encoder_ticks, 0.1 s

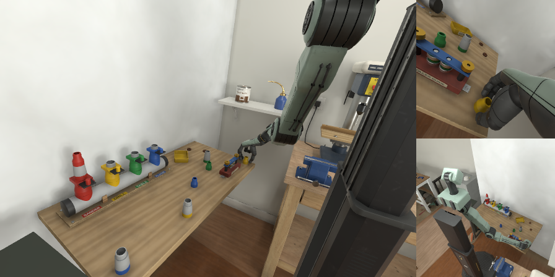R joints 79 27 51 37 -64 -76, 309 -548 30, 0 -1 -100, 96 -27 0, 43, tips 19 25 148, 30 87 150, 8 88 150, -13 48 80. Torso joints 799. Base. Camera 120 588 610, 35 -85 -38, -90 -41 10
2945,2354,2628,2465,1319,1185,43,19,25,148,30,87,150,8,88,150,-13,48,80,799,0,0,2048

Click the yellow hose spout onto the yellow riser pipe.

2945,2357,2615,2468,1326,1179,34,19,30,148,30,82,150,8,83,150,-13,49,80,799,0,0,2048
